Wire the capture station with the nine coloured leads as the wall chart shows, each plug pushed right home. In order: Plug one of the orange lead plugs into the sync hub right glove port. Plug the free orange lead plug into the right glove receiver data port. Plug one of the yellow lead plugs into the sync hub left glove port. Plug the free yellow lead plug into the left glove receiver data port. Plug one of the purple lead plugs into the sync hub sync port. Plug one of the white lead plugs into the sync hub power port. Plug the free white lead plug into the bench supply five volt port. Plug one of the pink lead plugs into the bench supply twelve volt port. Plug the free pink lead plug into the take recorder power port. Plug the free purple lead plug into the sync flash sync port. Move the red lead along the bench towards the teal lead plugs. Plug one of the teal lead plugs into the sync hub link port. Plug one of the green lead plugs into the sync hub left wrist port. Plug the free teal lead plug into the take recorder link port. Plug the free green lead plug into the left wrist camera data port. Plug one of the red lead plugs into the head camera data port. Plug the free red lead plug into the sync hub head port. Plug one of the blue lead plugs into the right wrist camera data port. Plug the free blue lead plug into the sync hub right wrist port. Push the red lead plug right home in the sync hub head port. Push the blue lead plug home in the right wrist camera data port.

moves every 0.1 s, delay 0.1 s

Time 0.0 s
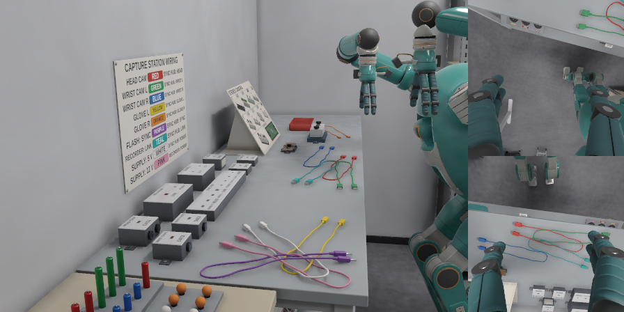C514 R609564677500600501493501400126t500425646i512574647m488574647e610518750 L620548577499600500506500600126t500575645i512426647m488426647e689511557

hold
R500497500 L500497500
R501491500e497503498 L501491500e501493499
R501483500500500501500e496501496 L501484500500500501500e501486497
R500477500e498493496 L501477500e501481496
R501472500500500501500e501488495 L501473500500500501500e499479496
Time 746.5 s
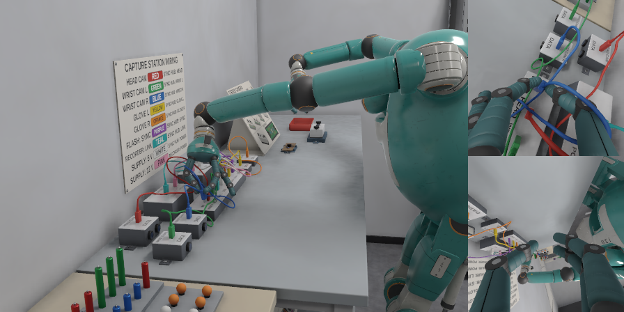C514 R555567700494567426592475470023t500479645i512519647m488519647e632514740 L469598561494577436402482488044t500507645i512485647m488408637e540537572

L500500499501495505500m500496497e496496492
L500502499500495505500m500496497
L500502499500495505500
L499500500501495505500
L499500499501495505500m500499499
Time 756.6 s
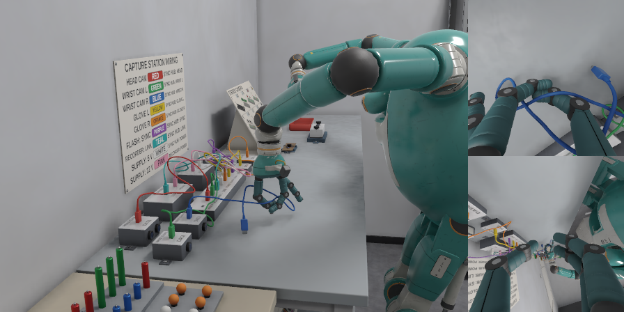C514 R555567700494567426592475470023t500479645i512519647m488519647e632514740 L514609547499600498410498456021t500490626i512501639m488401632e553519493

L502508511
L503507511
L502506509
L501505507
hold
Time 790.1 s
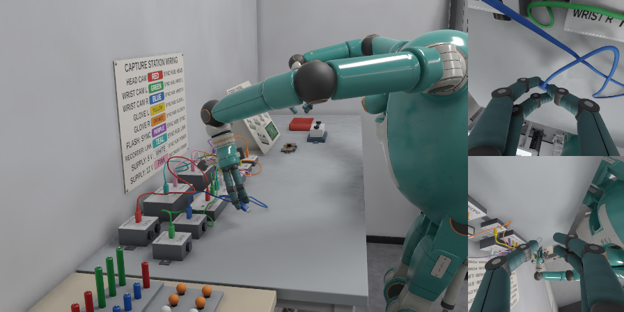C514 R555567700494567426592475470023t500479645i512519647m488519647e632514740 L496599547514597482507517598000t500509643i512484648m488505641e541521511

L494488509508492524500
L491491510508493525500
L489495512508493525500
L487498513508492525500t500478488i500533482
L486500513508492524500
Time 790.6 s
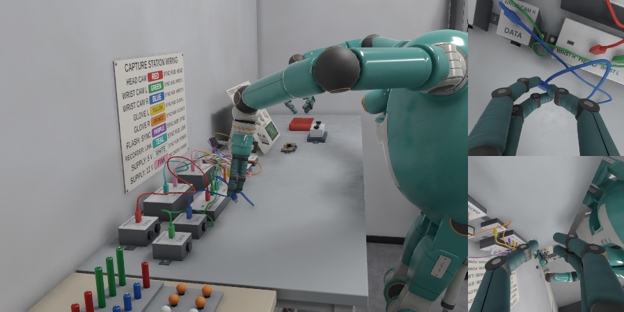C514 R555567700494567426592475470023t500479645i512519647m488519647e632514740 L490595552472596492489506599000t500509643i512484648m488505641e548518500

L486501512507493522500
L488500510506495518500
L491500508504497512500
L495500504502498507500
hold
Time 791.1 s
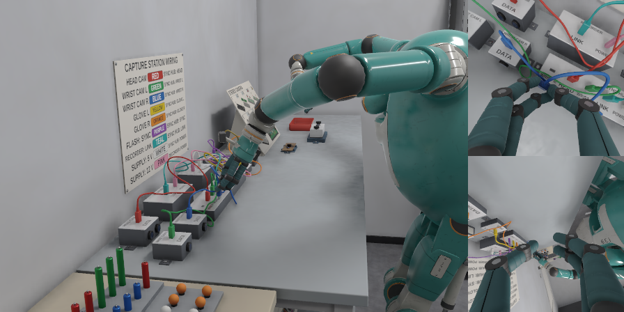C514 R555567700494567426592475470023t500479645i512519647m488519647e632514740 L482595557443582495480492598000t500509644i512485648m488505641e548522499

hold
hold
L500497499501499500500
L499493499502498499500
L498491500
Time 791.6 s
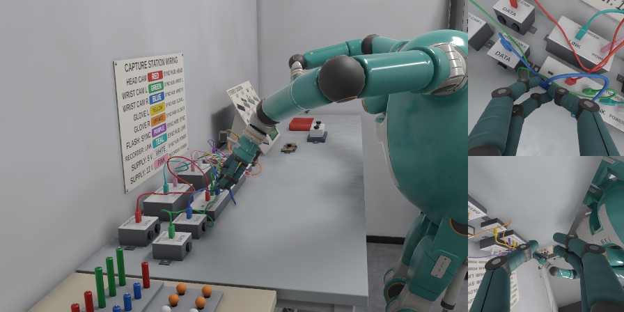C514 R555567700494567426592475470023t500479645i512519647m488519647e632514740 L482593557442582496478490597000t500509644i512485648m488505641e549521498

L495491501502499499500
L491495504
L488500506
L488506505e494502510
L490508504
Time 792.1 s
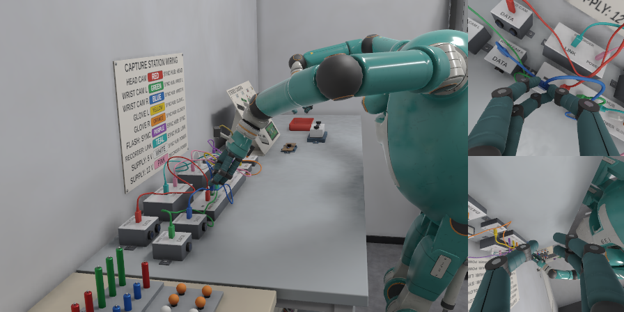C514 R555567700494567426592475470023t500479645i512519647m488519647e632514740 L477592559443582497477488597000t500509644i512485648m488505641e547521501

L493510503
L495513502
L496512501
L497509500
L498505501t500474484i500529486
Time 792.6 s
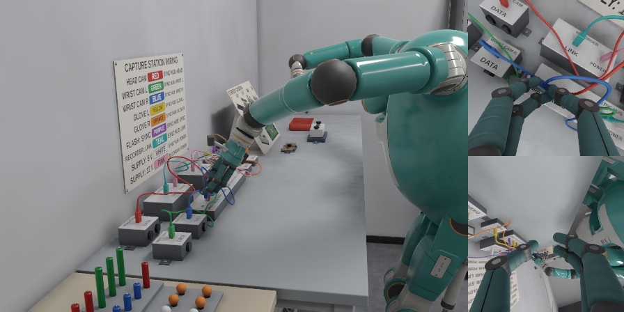C514 R555567700494567426592475470023t500479645i512519647m488519647e632514740 L474598560443582497477488597000t500509644i512485648m488505641e545524504

hold
hold
hold
L498500500500499500500
L495501501499498500500
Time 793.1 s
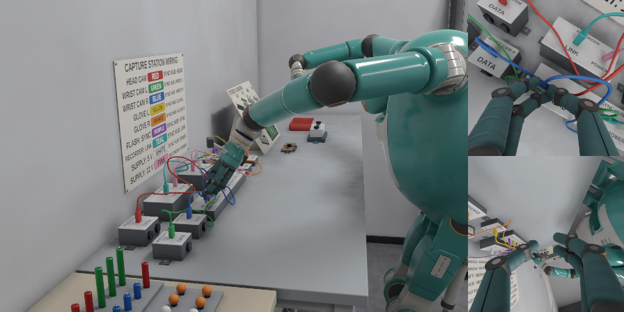C514 R555567700494567426592475470023t500479645i512519647m488519647e632514740 L474599560443582497477488597000t500509643i512484648m488505641e545525504

L494502502499498501500
L495503501
L497503500499499500500
L499503500
hold
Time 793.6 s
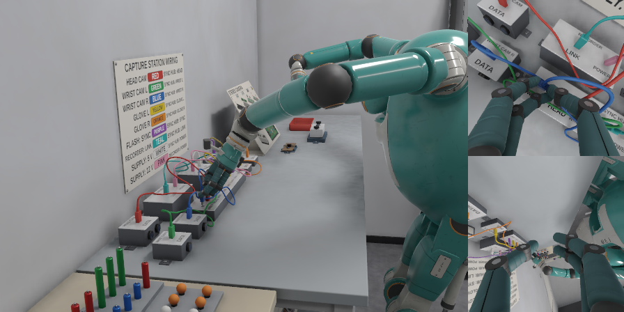C514 R555567700494567426592475470023t500479645i512519647m488519647e632514740 L472600560443582494475490596000t500509643i512484648m488505641e544526507

hold
hold
L499502501
hold
L499502501
L500502500
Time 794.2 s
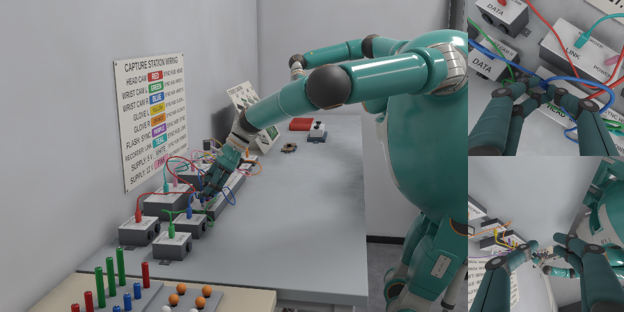C514 R555567700494567426592475470023t500479645i512519647m488519647e632514740 L471600561443582494475490596000t500509643i512484648m488505641e544527507

hold
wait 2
L500501500
L500502500
L500503500
hold
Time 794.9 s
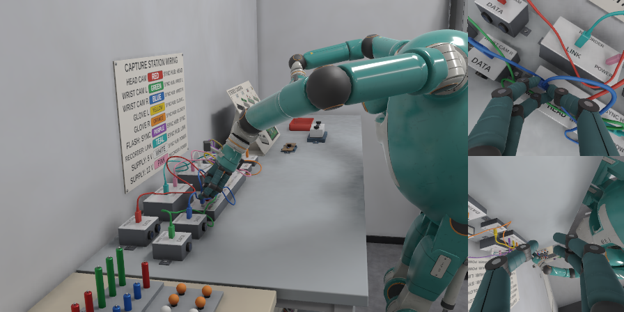C514 R555567700494567426592475470023t500479645i512519647m488519647e632514740 L472601560443582494475489596000t500509643i512484648m488505641e544527507

L500502500500500500500
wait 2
L500503500t500472482i500532484m500512492
L500504500t500472481i500533483m500513492
L500504500
L500505500
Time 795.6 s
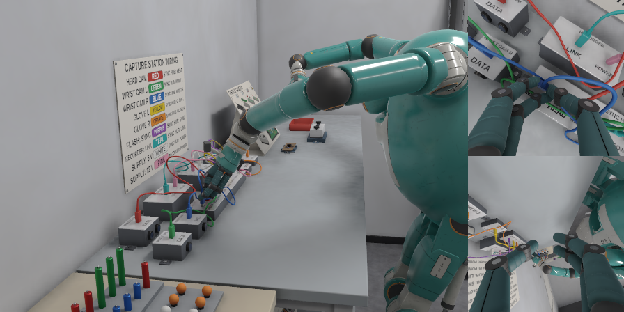C514 R555567700494567426592475470023t500479645i512519647m488519647e632514740 L472602560442582494475489596000t500508643i512484648m488505641e544527507

L500506500
L500506500
hold
hold
L500506500
L500507500
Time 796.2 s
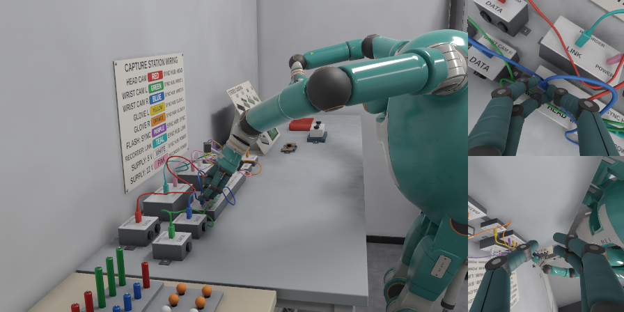C514 R555567700494567426592475470023t500479645i512519647m488519647e632514740 L471602560442581494475489596000t500508642i512484648m488505641e544528507

L500508500
L501509500
L501510500
hold
L501510500
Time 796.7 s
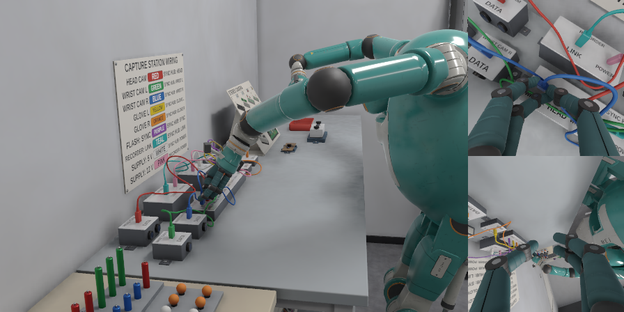C514 R555567700494567426592475471023t500479645i512519647m488519647e632514740 L471602561442581494475489596000t500507642i512483648m488505641e544528507

hold
hold
L501510500
L502511500
L502512500
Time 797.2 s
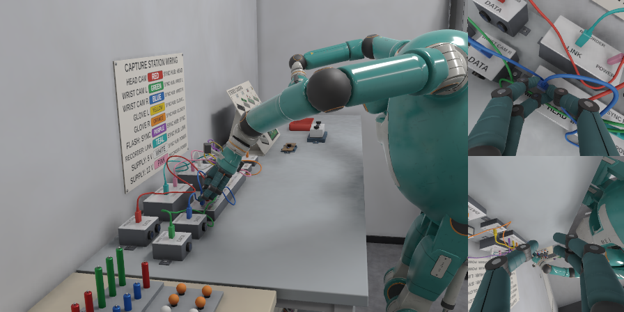C514 R555567700494567426592475471023t500479645i512519647m488519647e632514740 L471603561442581494475489596000t500507642i512483648m488505641e544528507

L502513499
L502513500
L502513500
hold
L501513499
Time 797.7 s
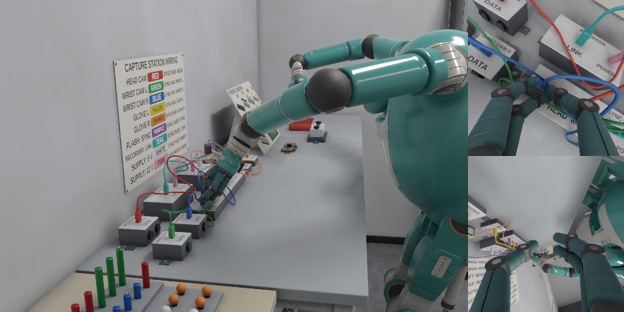C514 R555567700494567426592475471023t500479645i512519647m488519647e632514740 L472604561442581494475489596000t500507642i512483648m488505641e544529507

hold
hold
L502511500
hold
L502512500
L502513500
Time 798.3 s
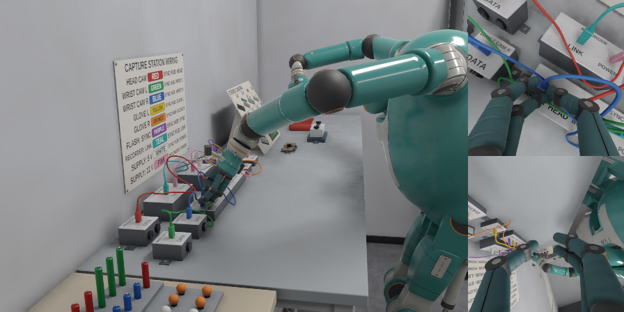C514 R555567700494567426592475470023t500479645i512519647m488519647e632514740 L471604561441581494475489596000t500507642i512483648m488505641e544529507

hold
L502513499
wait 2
L501506499t500476486i500531485m500509494
L500500498t500490495i500518492m500496500
L500499499t500507502i500503498m500481505
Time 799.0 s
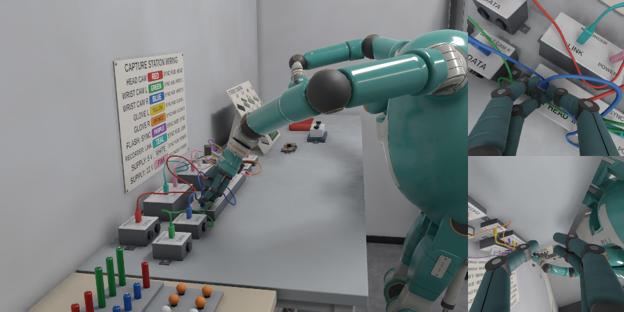C514 R555567700494567426592475470023t500479645i512519647m488519647e632514740 L472604561442581494475489596000t500508643i512483648m488504641e544529507

Lt500513503i500497499m500476506
L501498500t500514503i500496498m500479505
L503496500t500513503m500483504
L508491501t500510502m500489502
L514486502i500500501
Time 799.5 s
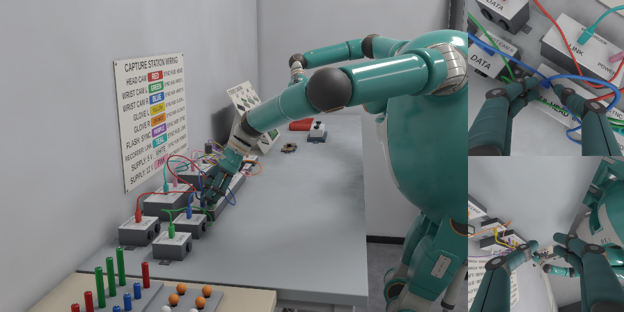C514 R555566700494567426592475470023t500479645i512519647m488519647e632513740 L473601560443582494475489596027t500523646i512480646m488479647e544527506

L519480501500499499500t500504500i500500501m500499500
L522477499501498497500t500498499m500503499e505482490
L523477497504495494500t500495499
L523479495506492490500
L522483492508489485500m500501500
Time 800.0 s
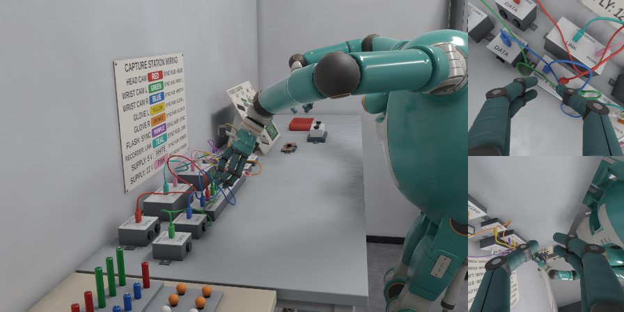C514 R555567700494567426592475471023t500479645i512519647m488519647e632514740 L485589560450586495467486593026t500523646i512479647m488479646e548518500

L520487490510487482500
L519488490512485481500
L520488490512485480500
L519488490512485480500
L519489491512485481500
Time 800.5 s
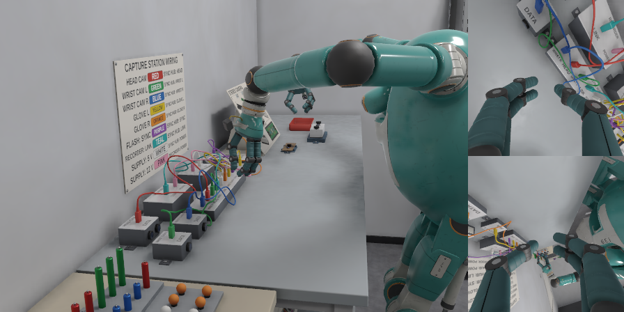C514 R555567700494567426592475470023t500479645i512519647m488519647e632514740 L498580556484598510435482574025t500522646i512479647m488480646e553513493

L519489491512485480500
L518489491512485480500
L518490491512485480500
L518491490512485480500
L517490490512485481500
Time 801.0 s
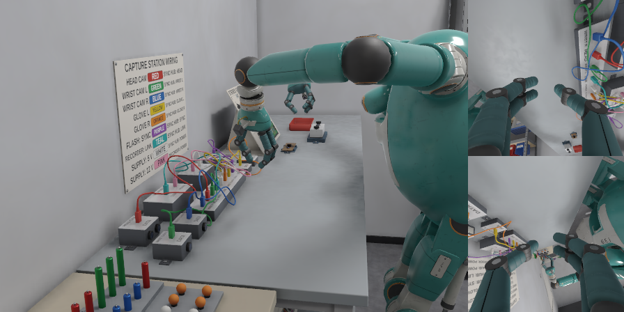C514 R555567700494567426592475470023t500479645i512519647m488519647e632514740 L508575552510594532414492550025t500522646i512479647m488480646e559512487

L518490491512485481500
L518490491512486480500
L517490491512486481500
L515493493511486483500
L512495494509488484500
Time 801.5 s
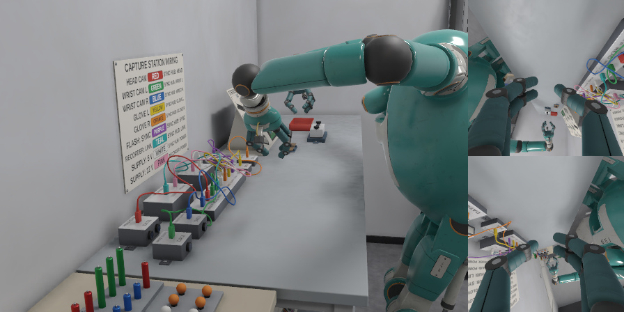C514 R555567700494567426592475470023t500479645i512519647m488519647e632514740 L519569548527575560404517523025t500522646i512479647m488480646e567512480

L506497496507492488500
L502499498504495493500
L501500500502498497500
L501501500
L500501500500500500500
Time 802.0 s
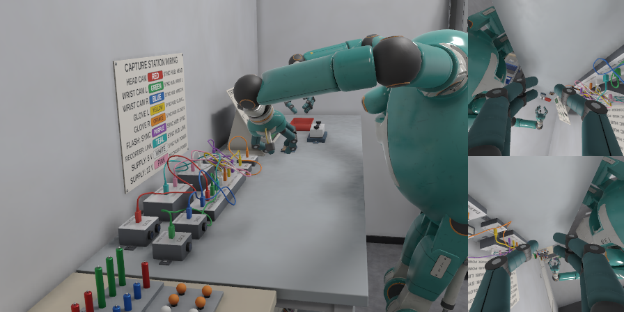C514 R555567700494567426592475470023t500479645i512519647m488519647e632514740 L520568547530569566405524518025t500522646i512479647m488480646e569513479

hold
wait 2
L499501502499502503500t500499500i500502500
L497502503497505506500t500490497i500508498m500507498
L494504506495509510500t500496500i500504500m500503500e493498506
L492505508493512515500t500491497i500507498m500507498e491496508
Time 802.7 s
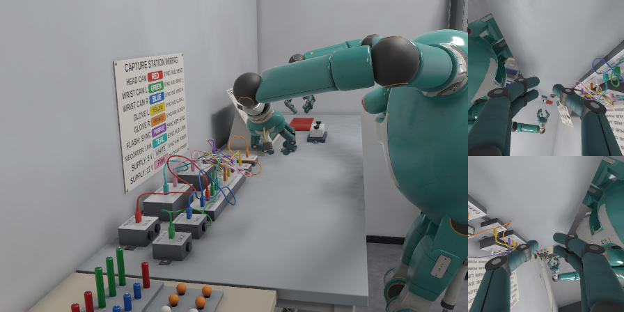C514 R555567700494567426592475471023t500479645i512519647m488519647e632514740 L519569549528574561404517524015t500516644i512484646m488483646e567513480

L490506510492515518500t500481492i500516494m500515495e490497509
L489507510491516519500t500498500i500502500m500501500
L489507511491517520500t500508503i500495502m500496502
L490506511491517520500t500512505
L490507511491516520500
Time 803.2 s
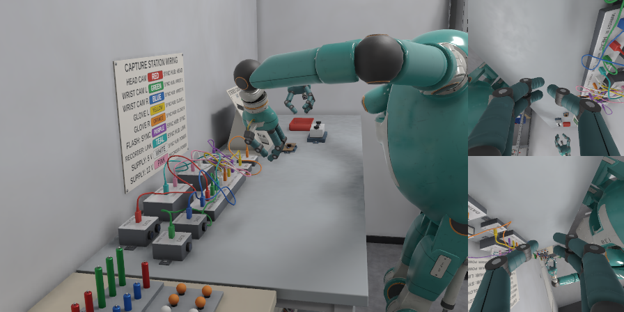C514 R555567700494567426592475471023t500479645i512519647m488519647e632514740 L512573554514591539415491552011t500515645i512487646m488486646e561512485

L489508510491516520500
L487508511491517520500
L486508513492517520500
L484508514492516520500
L483509514491516520500
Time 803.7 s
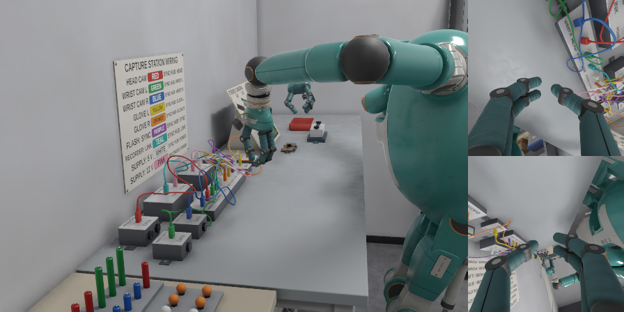C514 R555567700494567426592475470023t500479645i512519647m488519647e632514740 L504577559488597520443477578015t500516645i512485646m488485646e556513490

L483510513491516520500
L482510513492516520500
L481511513492515518500
L481513512493512515500
L480516510496508510500
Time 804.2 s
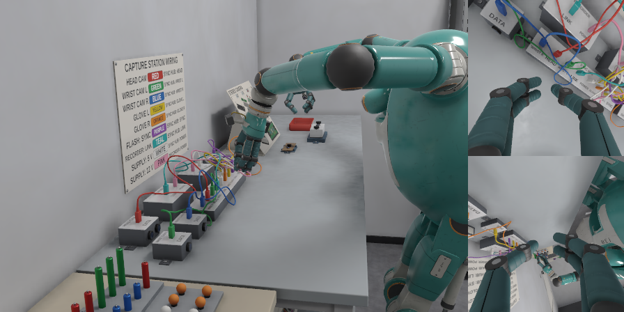C514 R555567700494567426592475470023t500479645i512519647m488519647e632514740 L492584566459591511478479595015t500517645i512485646m488485646e551517496

L480519508498504506500e491510512
L480520507499502503500
L482518507
L487514504
L492509502
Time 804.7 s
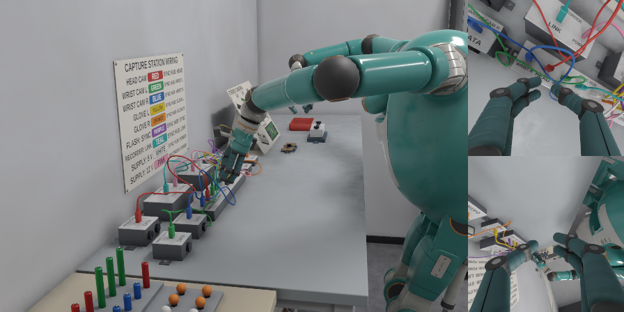C514 R555567700494567426592475470023t500479645i512519647m488519647e632514740 L483593569457589511481480596015t500517645i512485646m488485646e546523502

L496504501
hold
hold
L498502501500499500500
L495504503501498499500
L492505504501498499500
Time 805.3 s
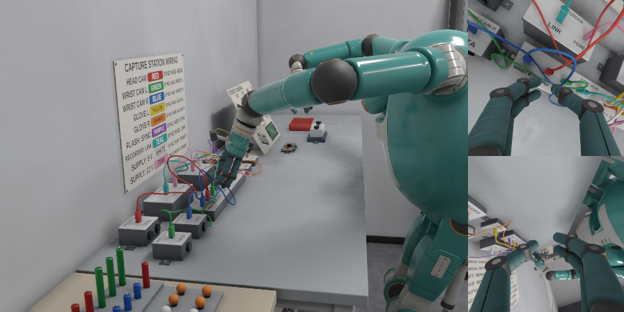C514 R555567700494567426592475470023t500479645i512519647m488519647e632514740 L481595569457589510480479596015t500517645i512485646m488485646e545524504

L491506504501498499500
L491506504501498499500
L492506504
L492504502500499500500
L494503502
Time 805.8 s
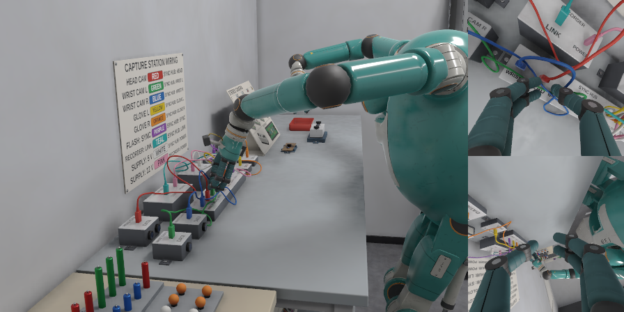C514 R555567700494567426592475470023t500479645i512519647m488519647e632514740 L476598571458590510477478595015t500516645i512485646m488485646e543527508

L495502502
L496501501
hold
hold
hold
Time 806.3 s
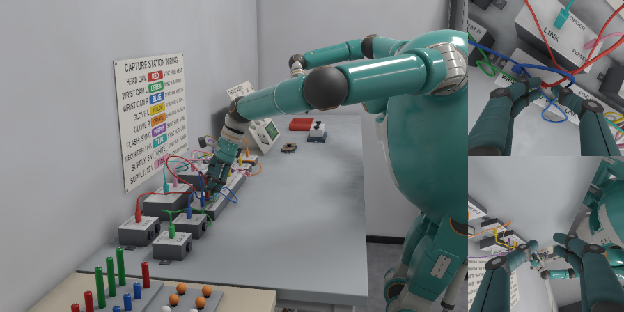C514 R555567700494567426592475470023t500479645i512519647m488519647e632514740 L474599572458590510476478595015t500516645i512485646m488485646e543527509

Lt500495500i500504500m500504500
hold
Lt500495500i500505500
Lt500495500i500505500m500504500
Lt500495500i500505500m500504500
Lt500495500i500505500m500504500
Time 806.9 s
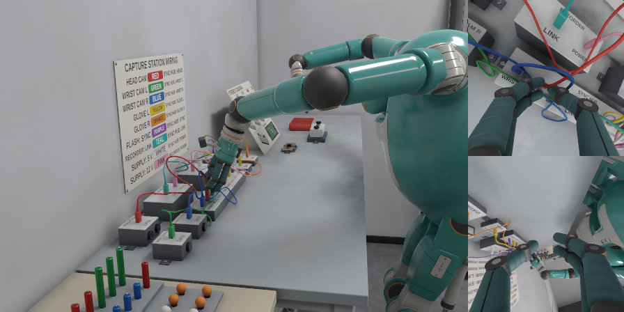C514 R555567700494567426592475470023t500479645i512519647m488519647e632514740 L474599572458590510476478595001t500509645i512491647m488490646e543527509

Lt500495500i500501500m500504500
Lt500501500m500504501
Lt500501499i500500499m500504500
Lm500505500
Lt500498499i500501499m500501499
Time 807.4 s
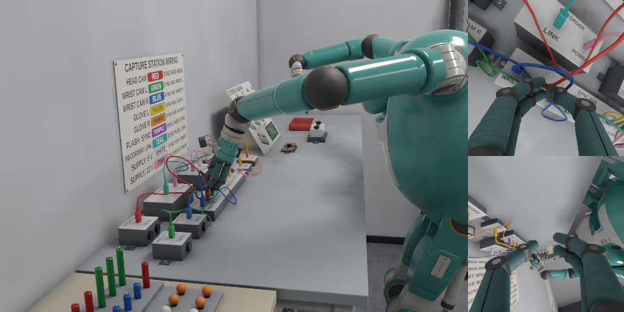C514 R555567700494567426592475470023t500479645i512519647m488519647e632514740 L474599572458590510476478595000t500509645i512491647m488497647e543527509

Lt500494498i500504499m500502499
Lt500490496i500507497m500505497
Lt500489495i500509497m500507497
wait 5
L500501500
L500502500
hold
L500502499
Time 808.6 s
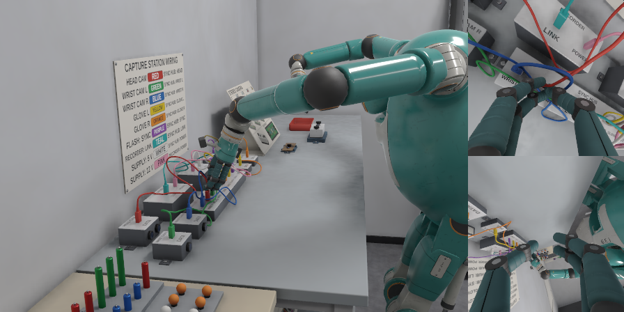C514 R555567700494567426592475470023t500479645i512519647m488519647e632514740 L474599572457590510476478595000t500506645i512492647m488498645e543527509

hold
hold
L500502500
hold
L500503499
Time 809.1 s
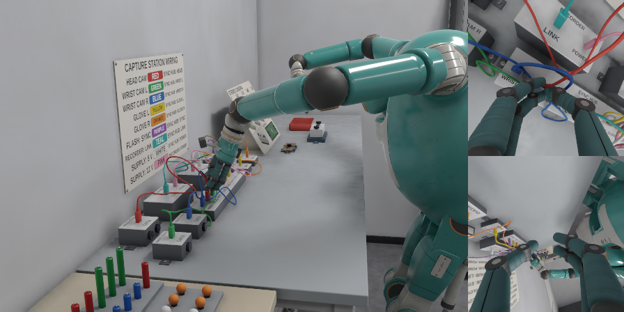C514 R555567700494567426592475470023t500479645i512519647m488519647e632514740 L474599572457590510477478595000t500506645i512492647m488499645e543527509

L500504498
L500505498
L500506498
L500508498
L500510498
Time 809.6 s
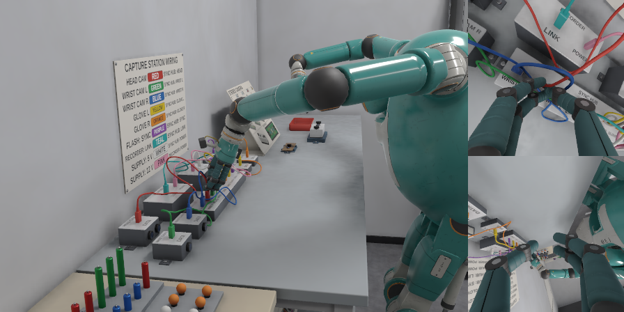C514 R555567700494567426592475471023t500479645i512519647m488519647e632514740 L474599571457590511477478595000t500506645i512492646m488499645e543528509

L501511499i500508497
L501512499500500499500
L501512499
L501512499
hold
hold
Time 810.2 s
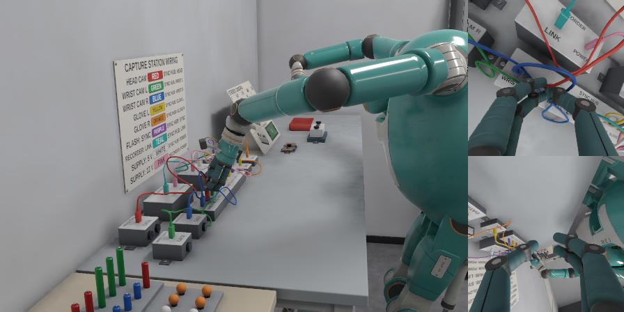C514 R555567700494567426592475471023t500479645i512519647m488519647e631514740 L474600571456589511477477595000t500507645i512493645m488500645e543528509

L502513499
L502514499
L502515499
L502515499
hold
hold
